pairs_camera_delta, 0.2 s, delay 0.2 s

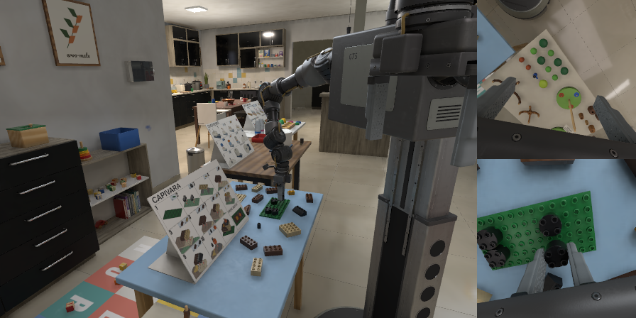R 203 176 1309, 3 95 30, 39 -28 87, 30. L 204 -22 324, 3 95 30, 27 28 -92, 110. Base. Camera 619, -3 -95 -30

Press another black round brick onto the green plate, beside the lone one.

R: position x=-1 y=+5 z=+2 rotation rx=+0.1 ry=+0.0 rz=+0.0 grip=-30 | L: position x=+0 y=+0 z=+0 | base forward=+0 left=+0 turn_left=+0.0
